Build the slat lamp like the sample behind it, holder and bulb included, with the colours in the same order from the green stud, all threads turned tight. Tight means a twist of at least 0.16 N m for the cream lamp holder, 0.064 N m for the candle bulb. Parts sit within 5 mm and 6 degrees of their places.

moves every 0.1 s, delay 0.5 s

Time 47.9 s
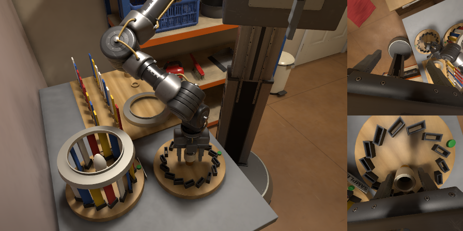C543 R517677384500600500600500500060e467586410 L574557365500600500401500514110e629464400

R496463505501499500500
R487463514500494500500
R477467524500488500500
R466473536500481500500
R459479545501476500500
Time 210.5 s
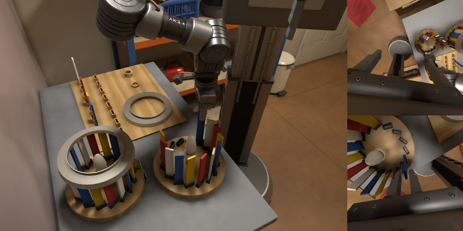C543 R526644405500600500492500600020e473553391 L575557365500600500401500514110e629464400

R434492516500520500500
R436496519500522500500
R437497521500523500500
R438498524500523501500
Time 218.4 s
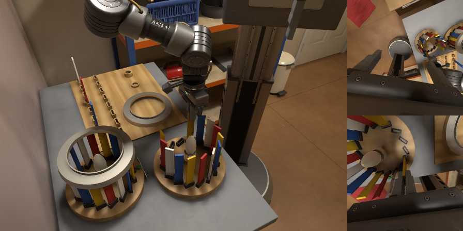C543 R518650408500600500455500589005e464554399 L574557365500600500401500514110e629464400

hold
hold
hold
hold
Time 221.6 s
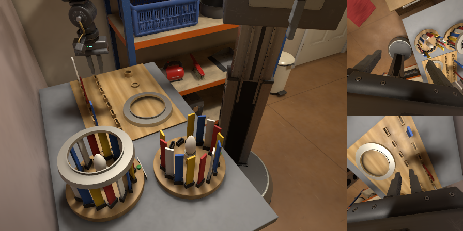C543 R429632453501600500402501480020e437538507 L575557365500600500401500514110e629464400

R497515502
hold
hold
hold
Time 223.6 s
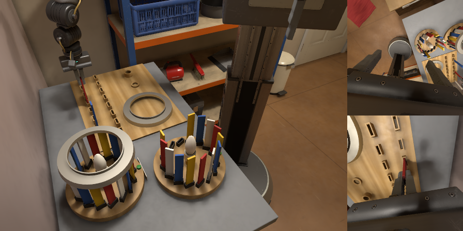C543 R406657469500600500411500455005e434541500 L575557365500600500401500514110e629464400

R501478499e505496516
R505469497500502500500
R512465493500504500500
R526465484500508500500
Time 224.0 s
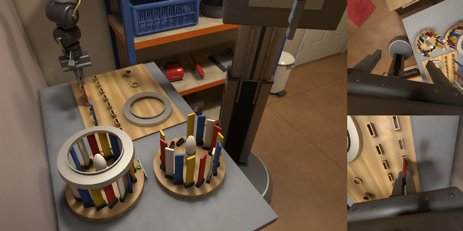C543 R406657469500600500411500455005e434541499 L575557365500600500401500514110e629464400

R539468474500511500500
R549474467500515500500e501501502
R553479464500517499500e498505492
R555485462500519499500e492506483
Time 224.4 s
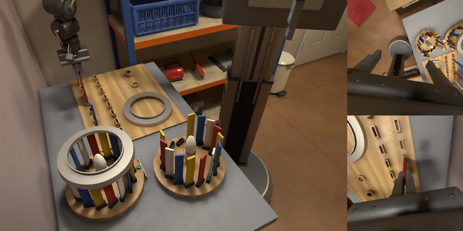C543 R407649468500600500410500456005e436540504 L574557365500600500401500514110e629464400

R557489462500521499500e489507472
R558492462500522500500
R558495462500522500500
R558497462500523499500
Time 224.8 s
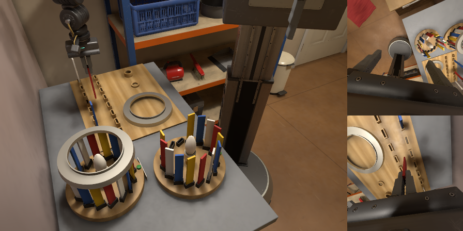C543 R423636457499600500404499472005e438537509 L575556365500600500401500514110e629464400

R559498462500523499500
R560499463500523499500
R559500464500522499500
R561502465500522499500e511505407
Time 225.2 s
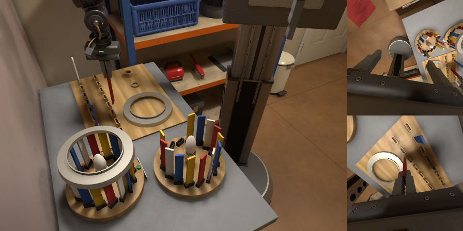C543 R446632442499600500400499501005e434540499 L574557365500600500401500514110e629463400

R562504467500521500500e521495399
R560507469500519500500e535485398
R560511471500517500500e545491405 Le501500498
R553517475500514500500e546505423
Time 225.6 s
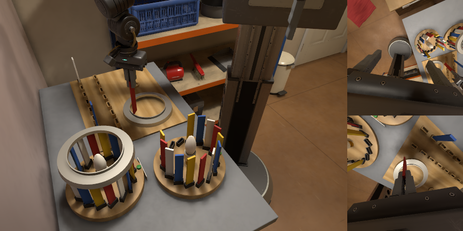C543 R469631427500600500405500531005e430543471 L574557365500600500401500514110e629463400

R545522480500510499500e542517445
R527525489
R513522496
R503514500
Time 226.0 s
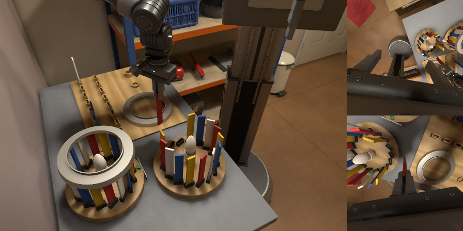C543 R493634414500600500417500556005e437542432 L574557365500600500401500514110e629464401

R500505500500500500500
hold
hold
R501500500
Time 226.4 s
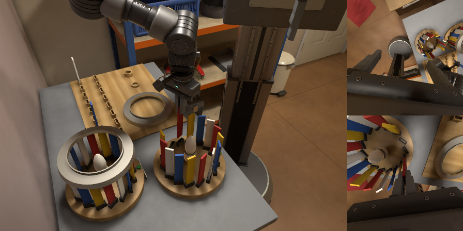C543 R509642406500600500424500565005e454546407 L575557365500600500401500514110e630464400

hold
R500502501
R500504500
R500505500
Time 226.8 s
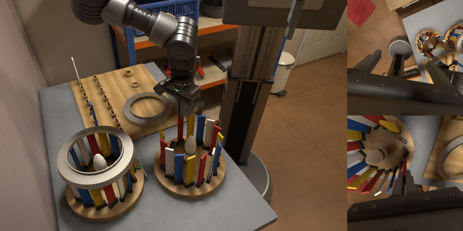C543 R509645407500600500424500565005e455549407 L574557365500600500401500515110e629464400

R500505500
R501505500
R501505500
R500505500
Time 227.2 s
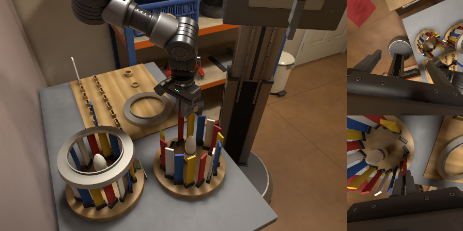C543 R509645407500600500424500565005e455550406 L574557365500600500401500514110e630464400

R500506500
R500500500
hold
hold
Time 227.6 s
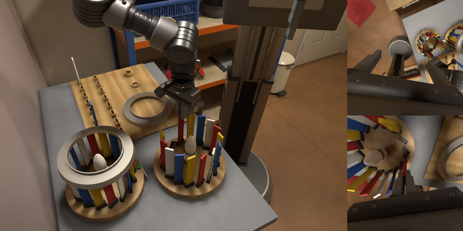C543 R510647406500600500424500565005e455551407 L575557365500600500401500514110e630464400

hold
hold
hold
hold
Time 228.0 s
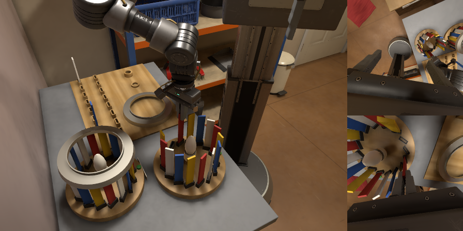C543 R509648406500600500424500565005e455553407 L574557365500600500401500514110e630464400

R500501500
R500504500
R500505500
R500506501
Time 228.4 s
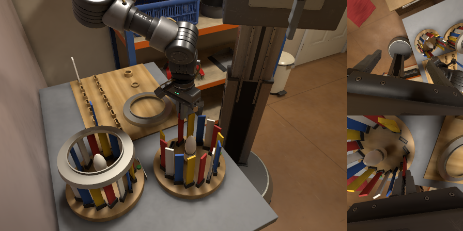C543 R510647406500600500424500565005e455552407 L575557365500600500401500514110e630464400

R500506500
R500506500
R500505500
R500505500500500500515
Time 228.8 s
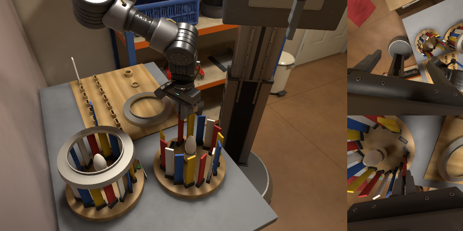C543 R509649406500600500424500565005e455552407 L574557365500600500401500514110e630464400

R500505500
hold
hold
hold
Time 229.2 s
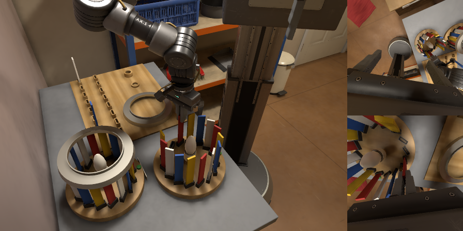C543 R509651406500600500424500565005e455554407 L574557365500600500401500514110e630464400

hold
hold
R500489501
R500478501
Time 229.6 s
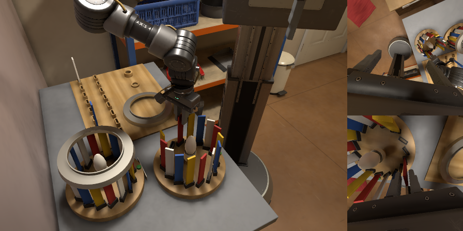C543 R509652406500600500424500565020e455556407 L574557365500600500401500514110e630464400

R498471501
R494472504
R482476510500497500500
R469483518500495500500
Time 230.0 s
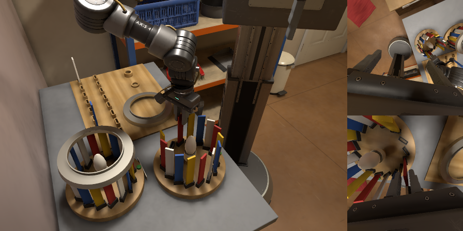C543 R509652406500600500424500565020e455556407 L574557365500600500401500514110e630464400

R455492527500492500500e460490558
R446500534500489500500
R444507538500487500500
R445511541500486500500
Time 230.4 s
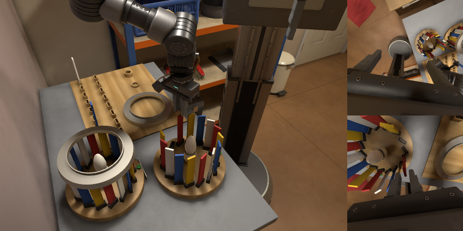C543 R508641407500600500424500565020e453548408 L575557365500600500401500514110e630464400

R447511542500485500500
R448509544500484501500
R449505545500484501500
R448502546500483500500
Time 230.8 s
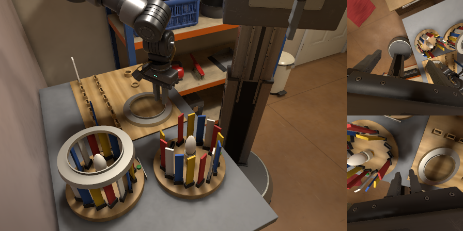C543 R489639419500600500416500554020e439544430 L574557365500600500401500514110e630464400

R447499546500482500500e517496585
R448496547500482500500e522498576
R450494546500482501500e524497564
R450493546500482501500e524495552
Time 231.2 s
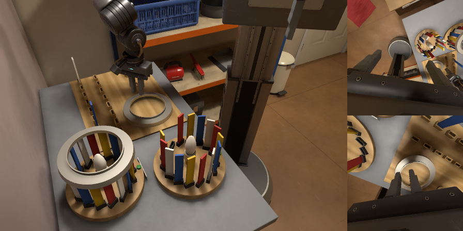C543 R468643436500600500407500536020e430545469 L574557365500600500401500514110e630464400

R449491546500482501500e522493542
R449490546500482500500e519491532
R449489545500483500500e514488523
R449489545500483501500e510488513
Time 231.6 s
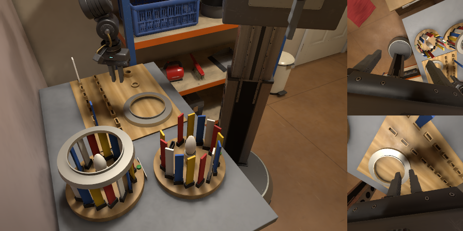C543 R446642455501600500401501513020e436543503 L574557365500600500401500514110e630464400

R449491545500484501500e505489506
R449495545501485501500e500492500
R449501544500487501500e494496491
R450508543500488500500e486494478
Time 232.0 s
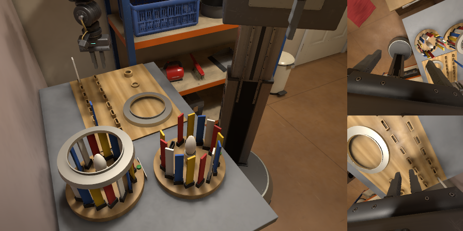C543 R426638474501600500401501488020e445540522 L575556365500600500401500514110e630464400

R453516539500490501500e480493466
R461522532501492501500e479501463
R475524521501495501500e484509471
R487522510e489511480
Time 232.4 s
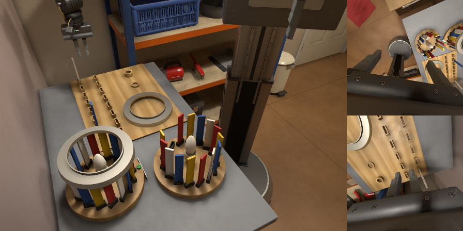C543 R405635492500600500405500467020e447536525 L574556365500600500401500514110e630464400

R496515503
hold
hold
hold
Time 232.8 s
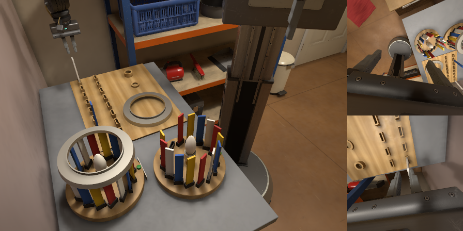C543 R388642507500600500410500456020e440535514 L574557365500600500401500514110e630464400

hold
R501509500500499500500
R501517501
R501519500
